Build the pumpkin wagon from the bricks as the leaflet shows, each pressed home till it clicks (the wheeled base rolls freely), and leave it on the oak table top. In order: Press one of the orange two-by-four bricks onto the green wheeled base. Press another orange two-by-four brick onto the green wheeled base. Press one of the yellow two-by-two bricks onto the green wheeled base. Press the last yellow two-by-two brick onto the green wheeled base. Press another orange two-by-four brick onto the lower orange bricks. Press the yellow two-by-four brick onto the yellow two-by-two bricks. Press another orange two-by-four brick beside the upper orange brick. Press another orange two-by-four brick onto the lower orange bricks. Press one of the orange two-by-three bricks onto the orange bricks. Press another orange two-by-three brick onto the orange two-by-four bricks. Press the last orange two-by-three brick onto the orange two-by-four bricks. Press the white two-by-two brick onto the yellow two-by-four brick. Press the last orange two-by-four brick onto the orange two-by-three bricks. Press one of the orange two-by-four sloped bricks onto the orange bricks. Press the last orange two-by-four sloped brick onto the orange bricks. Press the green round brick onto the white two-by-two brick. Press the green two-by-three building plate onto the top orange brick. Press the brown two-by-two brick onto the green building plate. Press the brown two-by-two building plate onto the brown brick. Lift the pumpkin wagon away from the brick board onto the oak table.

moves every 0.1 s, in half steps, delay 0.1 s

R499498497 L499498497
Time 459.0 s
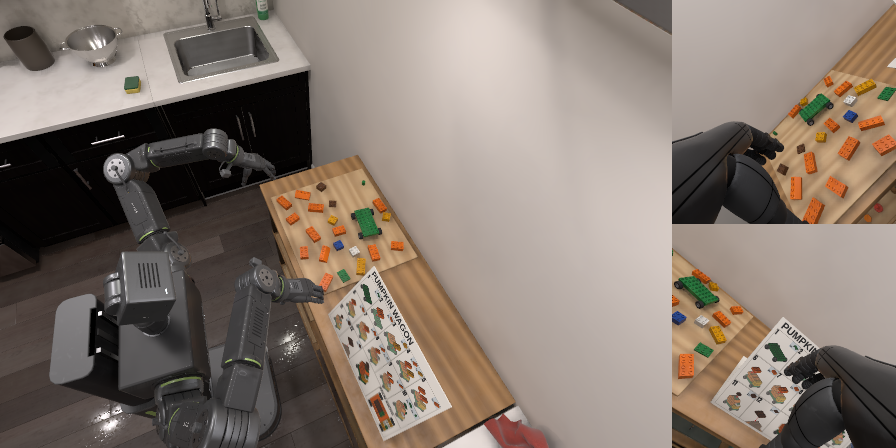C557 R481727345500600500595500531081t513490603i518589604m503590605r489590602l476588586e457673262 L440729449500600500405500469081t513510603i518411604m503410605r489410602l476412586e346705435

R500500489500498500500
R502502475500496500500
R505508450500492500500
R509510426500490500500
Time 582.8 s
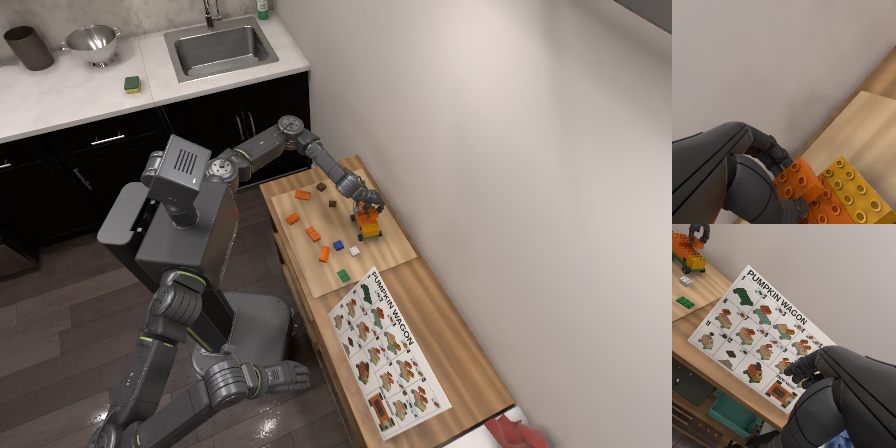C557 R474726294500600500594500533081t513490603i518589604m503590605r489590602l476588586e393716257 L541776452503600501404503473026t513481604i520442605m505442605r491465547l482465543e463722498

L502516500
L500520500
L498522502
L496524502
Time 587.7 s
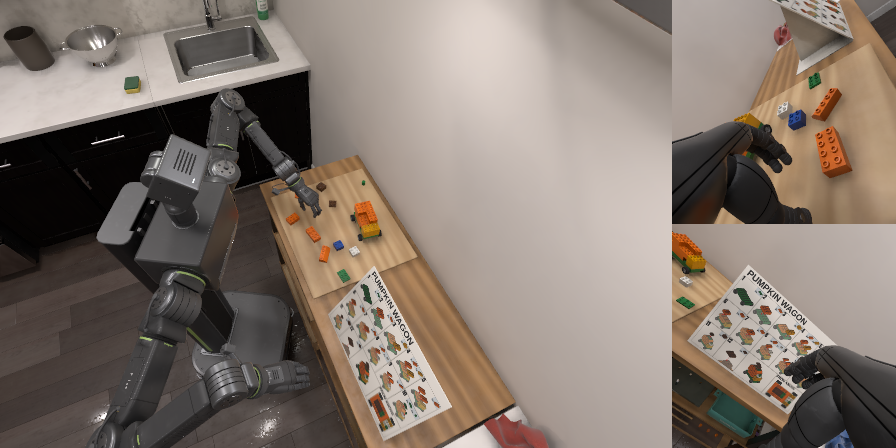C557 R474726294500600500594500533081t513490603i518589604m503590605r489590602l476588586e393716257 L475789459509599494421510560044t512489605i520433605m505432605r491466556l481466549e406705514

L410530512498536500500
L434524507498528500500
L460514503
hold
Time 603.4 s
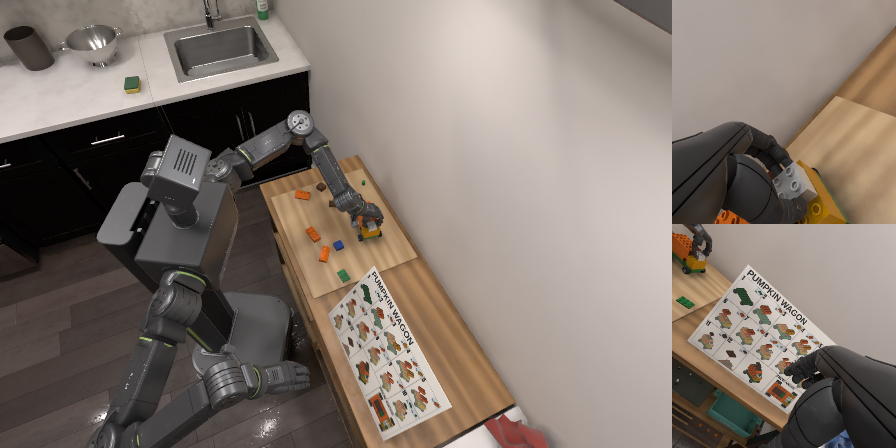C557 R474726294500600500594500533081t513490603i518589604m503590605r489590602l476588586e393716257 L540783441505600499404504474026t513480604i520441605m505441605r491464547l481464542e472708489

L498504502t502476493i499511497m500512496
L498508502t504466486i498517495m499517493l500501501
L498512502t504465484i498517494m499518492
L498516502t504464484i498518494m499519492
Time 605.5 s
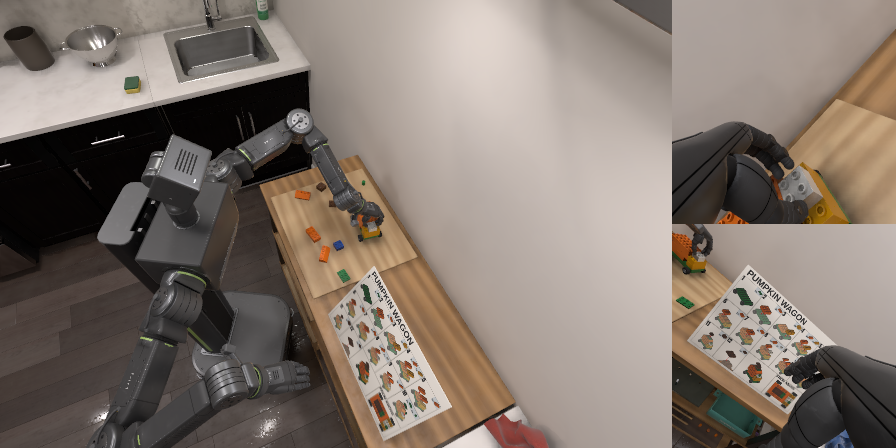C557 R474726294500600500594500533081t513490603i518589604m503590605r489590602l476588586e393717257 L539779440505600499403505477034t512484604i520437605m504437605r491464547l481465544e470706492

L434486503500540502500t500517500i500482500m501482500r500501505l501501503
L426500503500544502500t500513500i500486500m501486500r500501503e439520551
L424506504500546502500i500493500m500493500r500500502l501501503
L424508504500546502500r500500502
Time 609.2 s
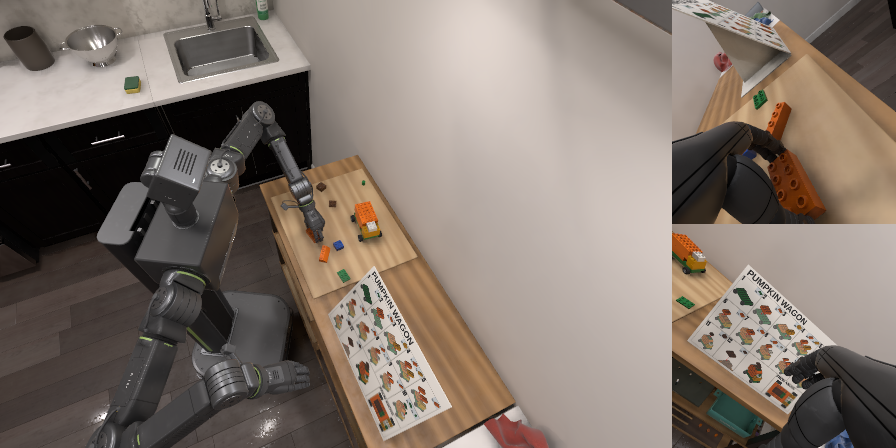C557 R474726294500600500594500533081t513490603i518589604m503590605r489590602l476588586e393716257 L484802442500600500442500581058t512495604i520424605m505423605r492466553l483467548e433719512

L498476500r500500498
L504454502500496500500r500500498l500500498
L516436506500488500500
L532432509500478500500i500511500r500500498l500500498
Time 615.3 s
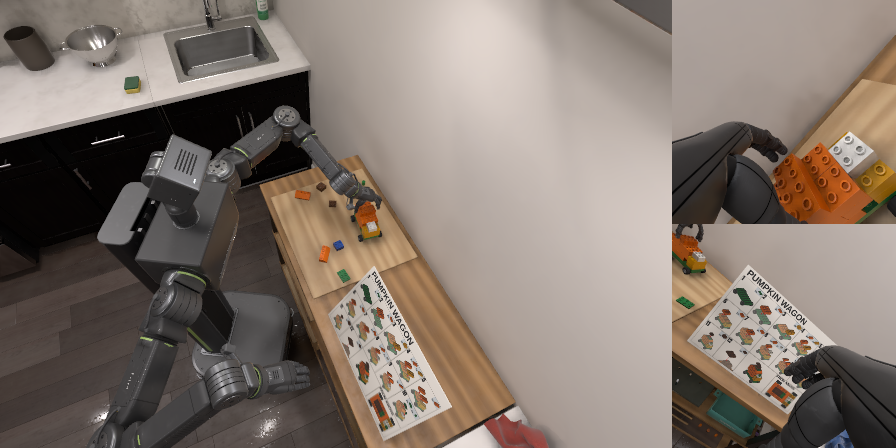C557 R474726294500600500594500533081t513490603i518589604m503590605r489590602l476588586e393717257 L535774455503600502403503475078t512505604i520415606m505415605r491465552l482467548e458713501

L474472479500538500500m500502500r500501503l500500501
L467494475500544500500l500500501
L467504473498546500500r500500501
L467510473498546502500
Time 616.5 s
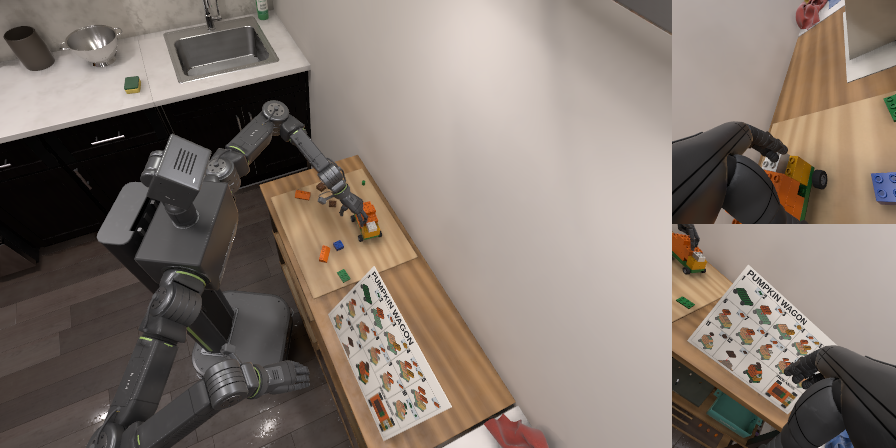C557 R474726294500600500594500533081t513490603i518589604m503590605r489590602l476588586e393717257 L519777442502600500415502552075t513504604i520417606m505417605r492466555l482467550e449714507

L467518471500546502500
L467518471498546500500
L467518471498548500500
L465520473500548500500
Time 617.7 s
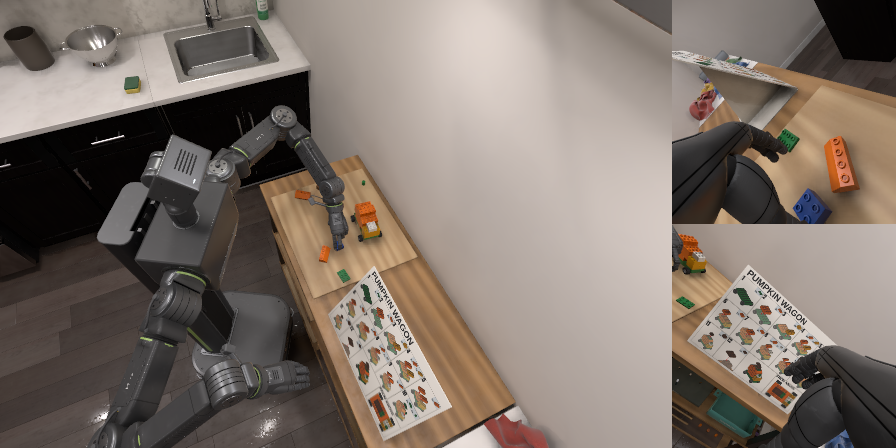C557 R474726294500600500594500533081t513490603i518589604m503590605r489590602l476588586e393717257 L503787427500600500482501598075t513504604i520417606m505417605r492466555l482467550e456717503

L467524471500546500500
L467524473500546500500
L469522475500544500500e532506477
L474518479500536500500e528504479
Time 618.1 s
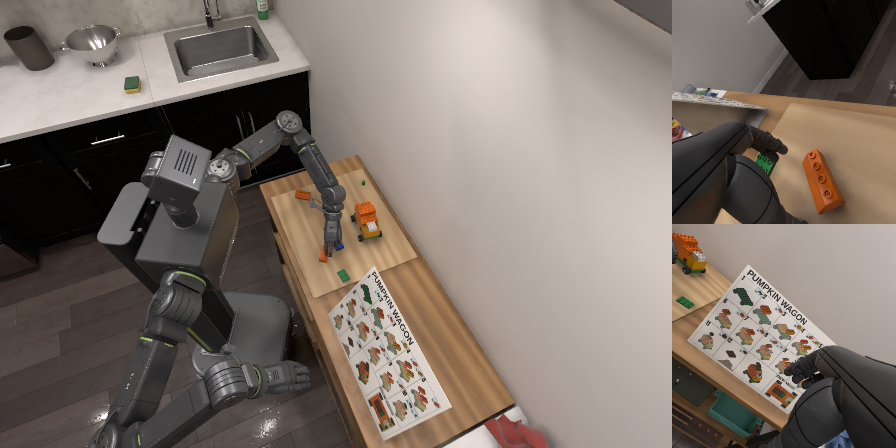C557 R474726294500600500594500533081t513490603i518589604m503590605r489590602l476588586e393717257 L498792422500600500509500600075t513504604i520417606m505417605r492466555l482467550e461719499

L482512484500526500500e522506482
hold
L494502498500506500500
L496502500500502500500
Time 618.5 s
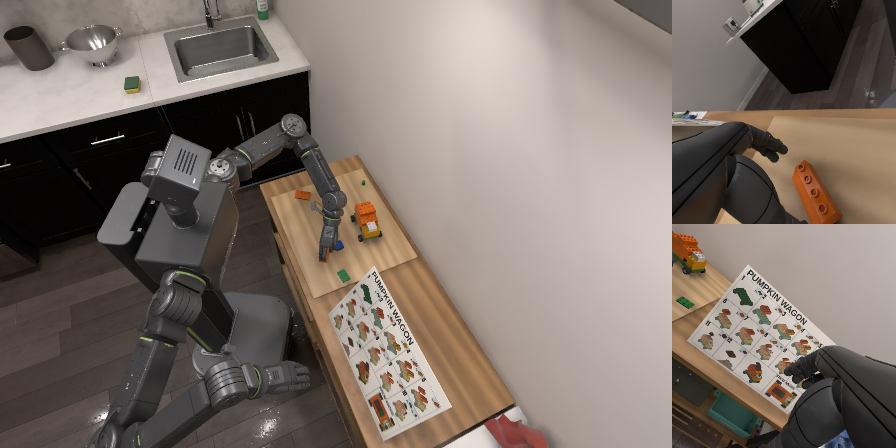C557 R474726294500600500594500533081t513490603i518589604m503590605r489590602l476588586e393717257 L496793420500600500520500598075t513504604i520417606m505417605r492466555l482467550e464720497

hold
hold
hold
L496510500
L496524500
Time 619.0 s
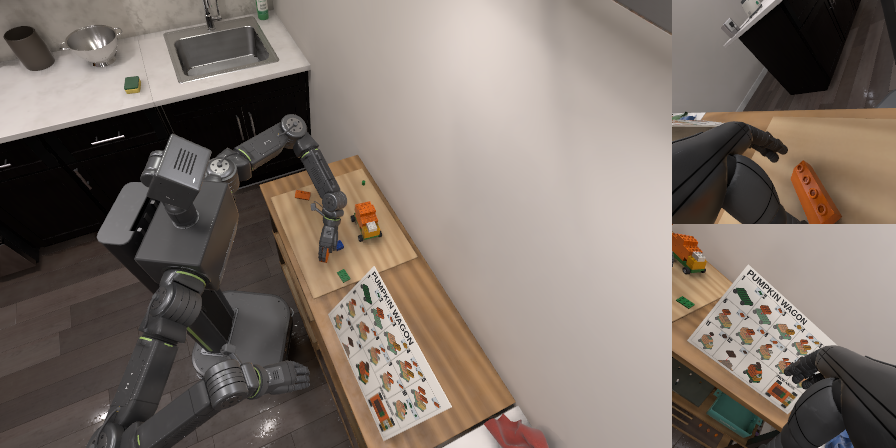C557 R474726294500600500594500533081t513490603i518589604m503590605r489590602l476588586e393717257 L496794420500600500521500598075t513504604i520417606m505417605r492466555l482467550e464720497

L496536500
L496540500t500495501i500501500m500502500
L496534500t500493501i500503500m500505500
L496526500
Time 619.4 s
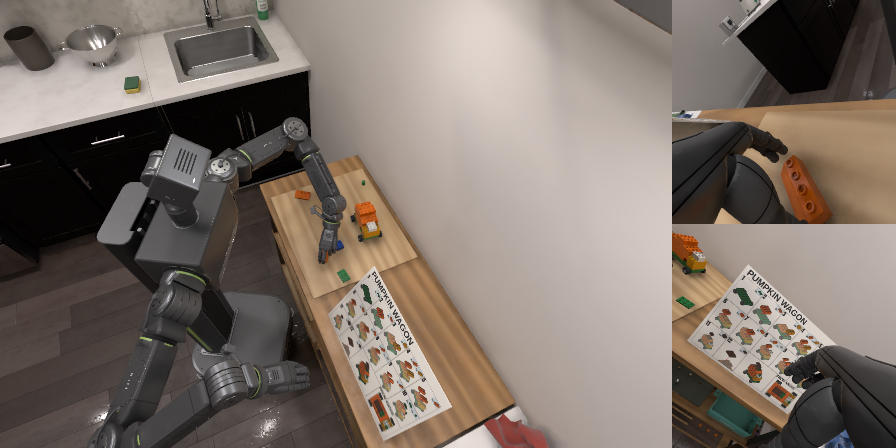C557 R474726294500600500594500533081t513490603i518589604m503590605r489590602l476588586e393717257 L495800420500600500521500598070t513501605i520418606m505419605r492466555l482467550e465723496

L498514500t500496500i500503500m500505500
Lt500497500i500503500m500505500
Lm500505500
Lt500502500i500502500m500500499
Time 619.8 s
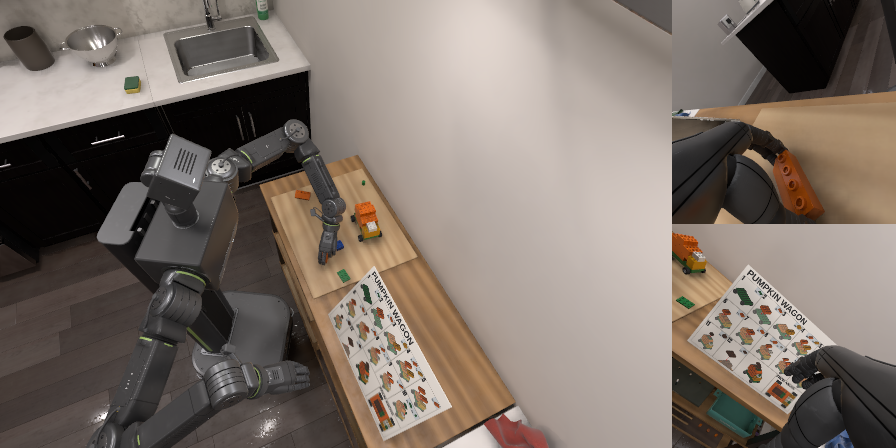C557 R474726294500600500594500533081t513490603i518589604m503590605r489590602l476588586e393717257 L495802420500600500521500598062t513498605i520422606m505424605r492466555l482467550e465724495

L498500502i500502500m500499500
hold
Li500502499
Lt500501500i500502500
Li500503500
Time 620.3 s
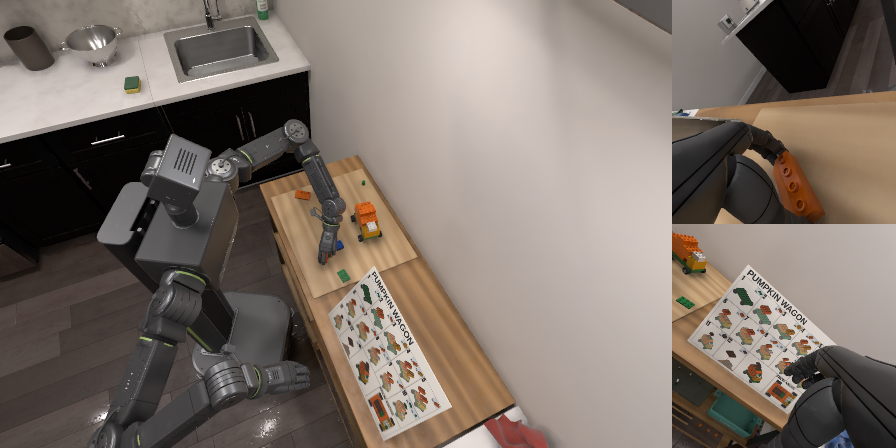C557 R474726294500600500594500533081t513490603i518589604m503590605r489590602l476588586e393717257 L495802420500600500521500598064t513500605i520424605m505422605r492466555l482467550e465724495

Lt500501500i500505500
Lt500501500i500504500
Lt500499500i500499500
Lt500490501i499501500m500504500r500500499l500500499
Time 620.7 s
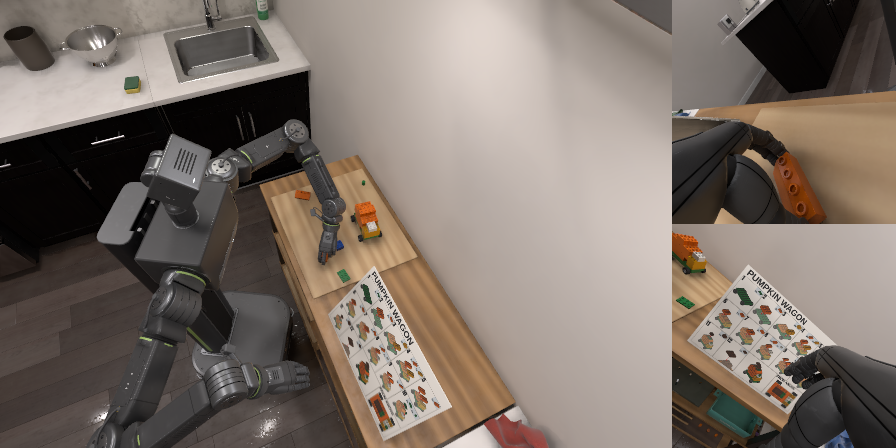C557 R474726294500600500594500533081t513490603i518589604m503590605r489590602l476588586e393717257 L495802420500600500521500598064t512502605i520427606m505422605r492466555l482467550e465724495

Lt501482500i499505500m500508499r500500497l500500498
Lt501480500i499509500m500510499
Li499511500l501500498
Lt501482499i499513499m500510499r500500498l501500498
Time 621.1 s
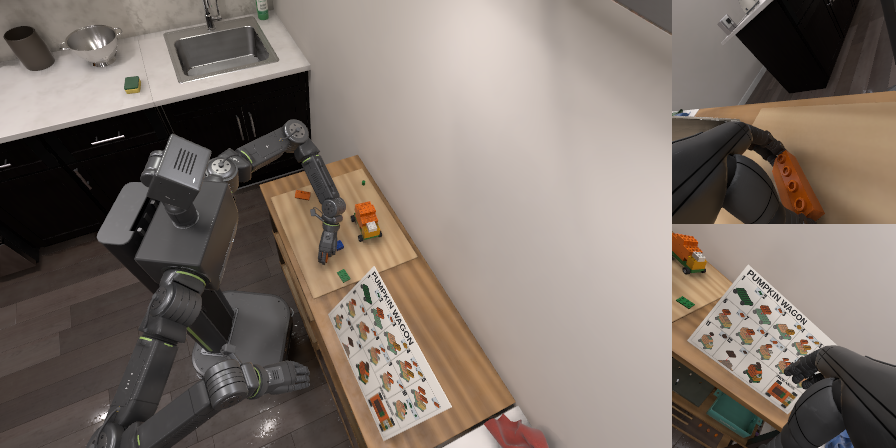C557 R474726294500600500594500533081t513490603i518589604m503590605r489590602l476588586e393717257 L495802420500600500521500598059t513497605i520426606m505425605r492466553l482467548e465724495

L498490500r500500498
L498476500r500500498l500500498
L502456504500496500500t501480499i500511500m500508499r500500498l500500498
L506438510500488500500e486466516
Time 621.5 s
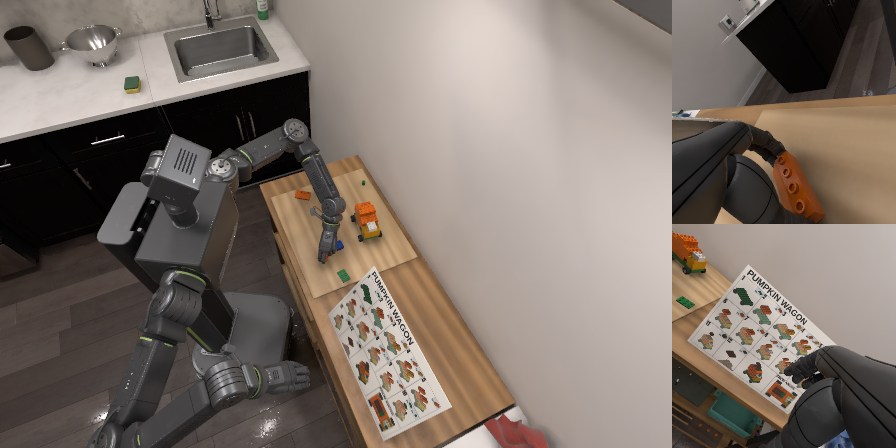C557 R474726294500600500594500533081t513490603i518589604m503590605r489590602l476588586e393717257 L495799420500600500520500598058t513498605i520427605m506427605r492467551l482467546e464723496

L514434518500478500500r500500498l500500498e476468522
L521444526500466500500e470474525
L525458532500458500500e468478525
L527470535500454500500
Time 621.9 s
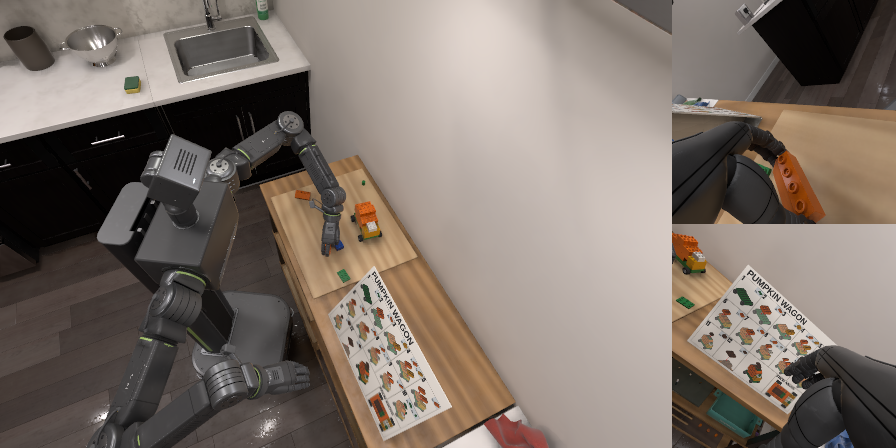C557 R474726294500600500594500533081t513490603i518589604m503590605r489590602l476588586e393717257 L499789423500600500503500600058t513498605i520427606m506427605r492467549l482467544e460717500

L529472535500452500500m499508499r500499499l500499499
L529474535500452500500
L529472535500454500500
L529474535500454500500
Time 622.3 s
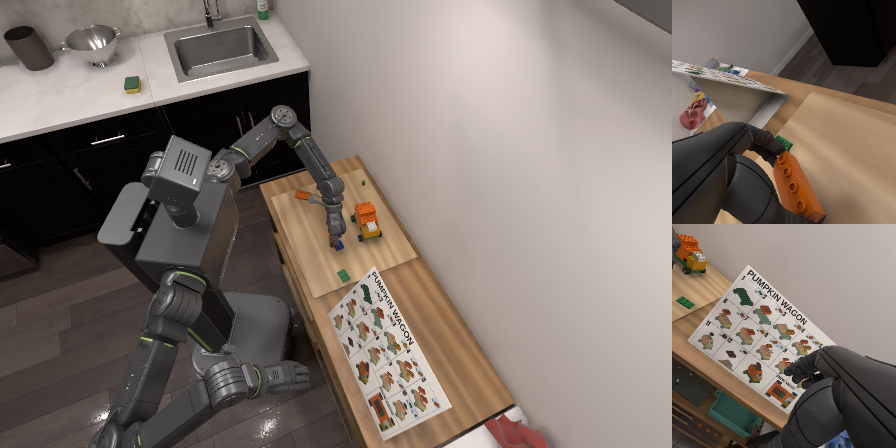C557 R474726294500600500594500533081t513490603i518589604m503590605r489590602l476588586e393717257 L504785429499600500475500597058t513498605i520427606m505427605r492466548l482466543e454715504

L531474535500454498500
L529474535500452498500r500499499l500499500
L529472535500452500500
L529472535500452500500
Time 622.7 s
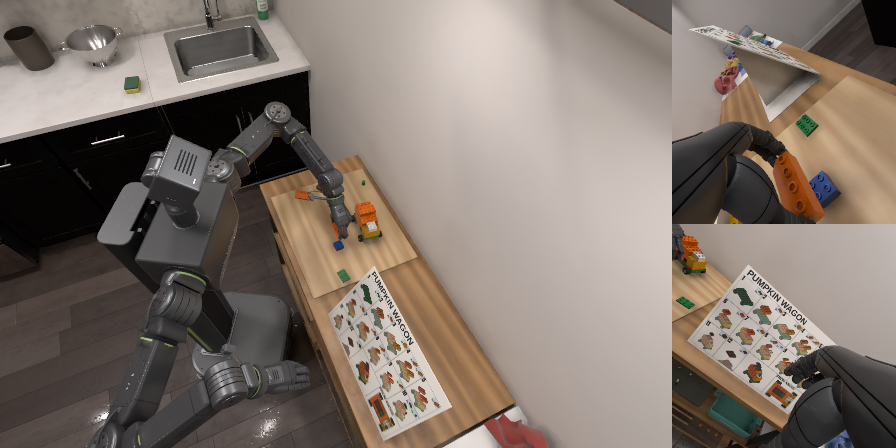C557 R474726294500600500594500533081t513490603i518589604m503590605r489590602l476588586e393717257 L509780435500600500450500586058t513498605i520427606m505427605r492465547l482465543e449714507

L529474535500452500500
L529474535500452498500
L529474533500454498500
L527472533500454500500
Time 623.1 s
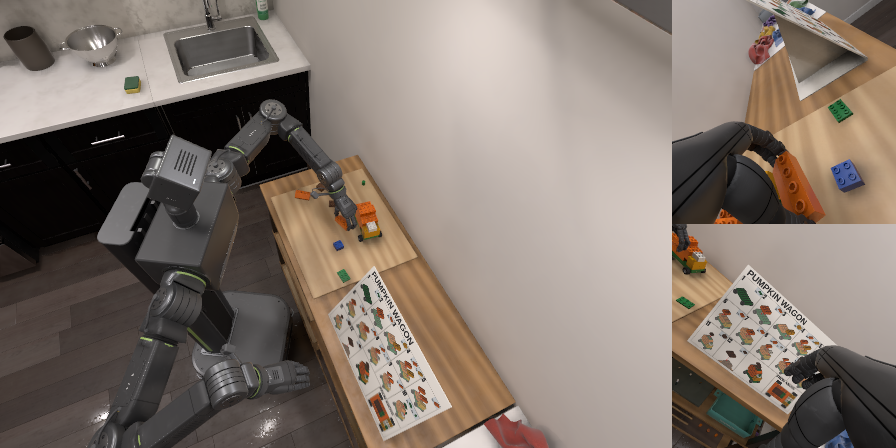C557 R474726294500600500594500533081t513490603i518589604m503590605r489590602l476588586e393717257 L514776441500600499428500569058t513498605i520427606m505427605r492465547l482465543e446713508

L527474535502454500500
L529474535502452500500
L529480535502452500500e502490498
L529484533500452498500
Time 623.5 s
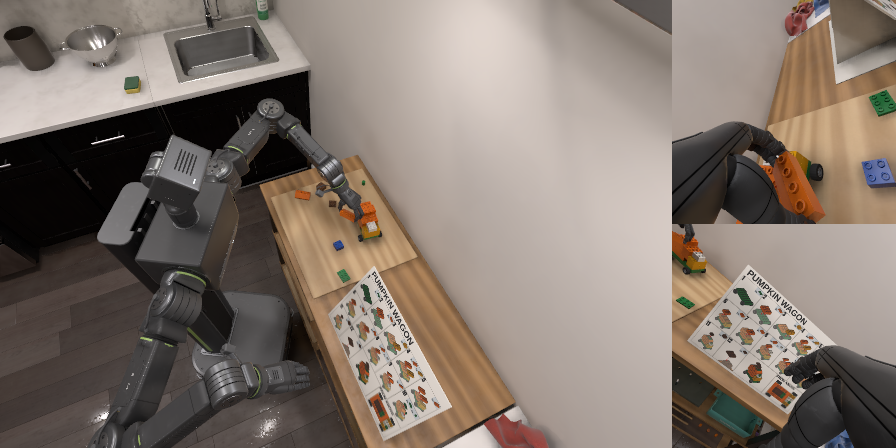C557 R474726294500600500594500533081t513490603i518589604m503590605r489590602l476588586e393717257 L519772447499600500411500546058t513498605i520427606m505427605r492465547l482465543e445713508

L529488533500454498500
L529492535500454498500
L529494535500452500500
L529498535502452500500
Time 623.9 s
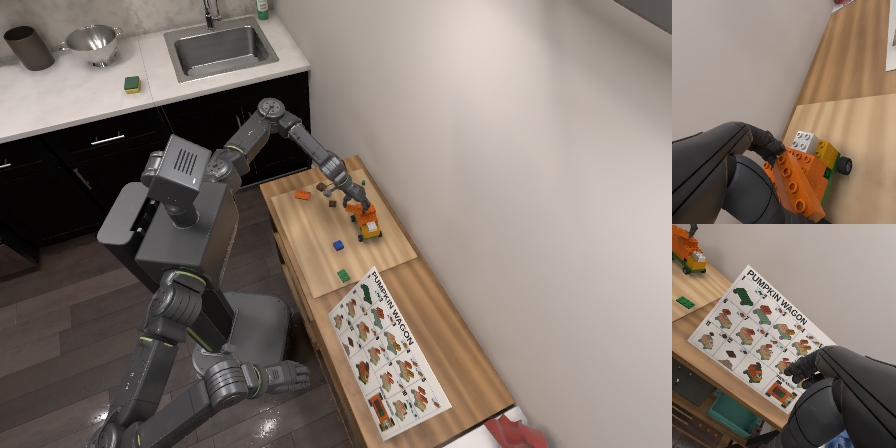C557 R474726294500600500594500533081t513490603i518589604m503590605r489590602l476588586e393717257 L525771453500600499402500520058t513498605i520427606m505427605r492465547l482465543e447712508

L527498535502452500500
L529496535502452500500
L527496533500454498500
L527498533500456498500
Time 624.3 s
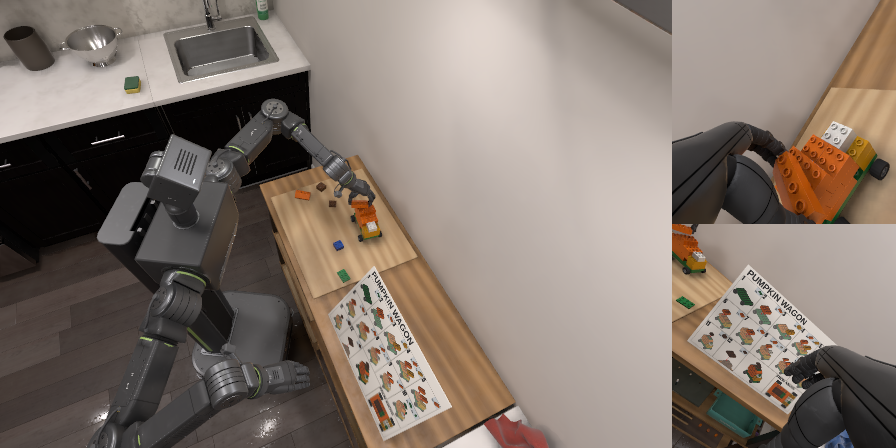C557 R474726294500600500594500533081t513490603i518589604m503590605r489590602l476588586e393717257 L530770459500600500400500492058t513498605i520427606m505427605r492465547l482465543e450712506

L523504528500462498500
L516510522502470500500e522496488
L508514514502482500500e518496490
hold
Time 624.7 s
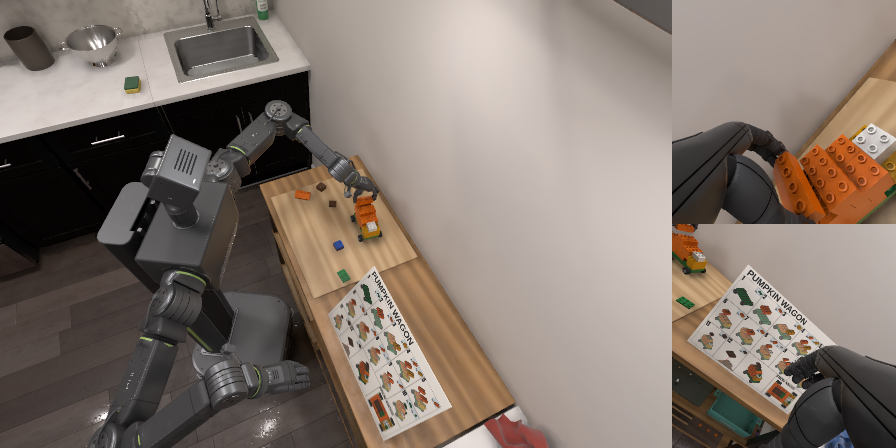C557 R474726294500600500594500533081t513490603i518589604m503590605r489590602l476588586e393717257 L533772463500600500404500473058t513498605i520427606m505427605r492465547l482465543e453711505

L500504504
hold
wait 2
L498504502498498500500t500480499r499499500
L500510504
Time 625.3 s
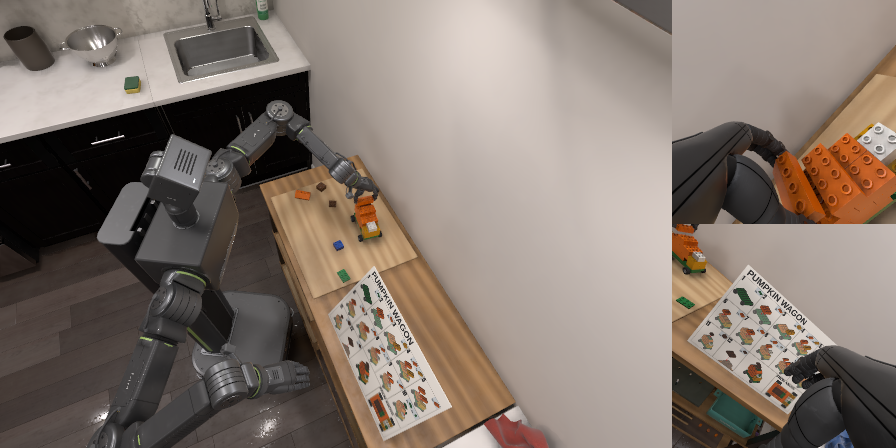C557 R474726294500600500594500533081t513490603i518589604m503590605r489590602l476588586e393717257 L534773463500600500404500472058t513498605i520427606m505427605r492465547l482465543e454711504

L500516504
L500520502498500500500
L498524500
L498524498
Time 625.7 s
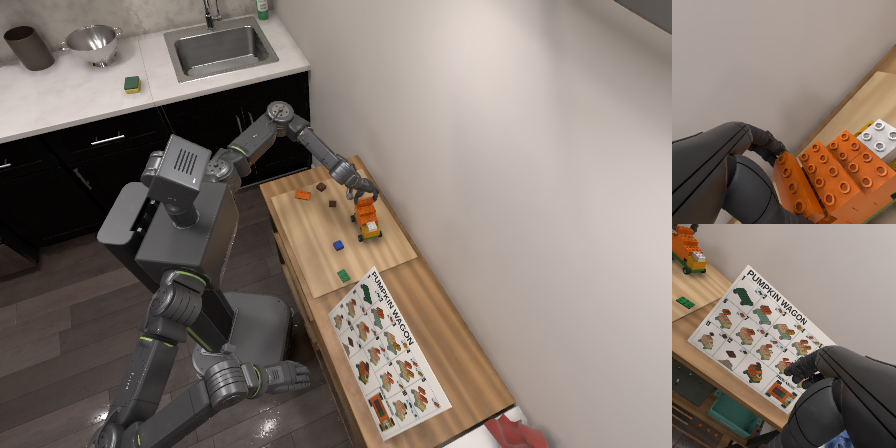C557 R474726294500600500594500533081t513490603i518589604m503590605r489590602l476588586e393717257 L534776464500600499404500472058t512498605i520427606m505426605r491464547l481465543e454712504

L498522498
L498518498
hold
L498504500
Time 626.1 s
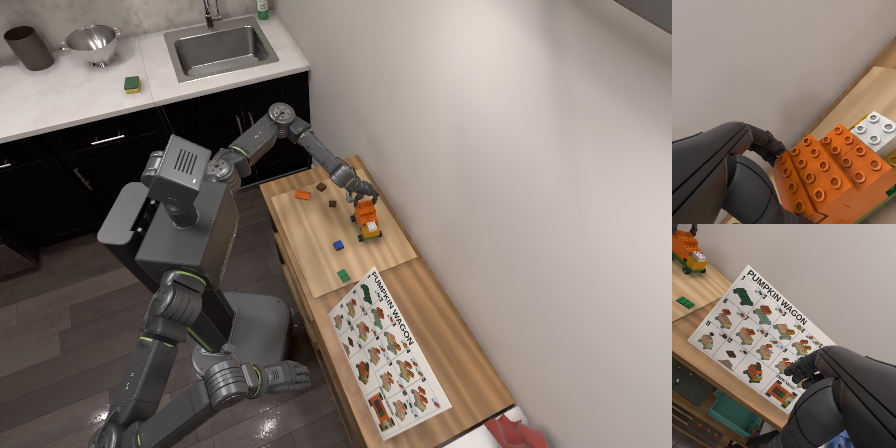C557 R474726294500600500594500533081t513490603i518589604m503590605r489590602l476588586e393717257 L534779463500600499404500472058t512498605i520427606m505427605r491464547l481465543e455713504

hold
hold
L498504502
L498508502t502470497i499516499m500513498
L498516502500500498500t503463494i498520498m500516497
